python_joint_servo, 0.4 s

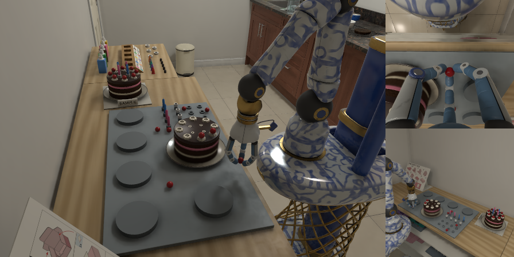R joints 7 -1 21 140 0 41 -47, 323 66 70, 0 0 -100, 49 87 0, 16, tips 0 -16 146, 14 8 146, -14 7 146. Torso joints 494. Base. Camera 631 716 645, -19 -82 -55, -98 21 2
arm.servo_j([0.128, -0.021, 0.371, 2.444, 0.008, 0.714, -0.825])
arm.gripper.move(0.016)
arm.move_thumb(0.000, -0.016, 0.146)
arm.move_index(0.014, 0.008, 0.146)
arm.move_middle(-0.014, 0.007, 0.146)
torso.move(0.494)
base.move(0.000, 0.000, 0.000)

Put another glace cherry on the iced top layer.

arm.servo_j([0.219, -0.114, 0.240, 2.306, 0.026, 0.950, -1.050])
arm.gripper.move(0.001)
arm.move_thumb(0.000, -0.011, 0.144)
arm.move_index(0.007, 0.004, 0.142)
arm.move_middle(-0.007, 0.004, 0.142)
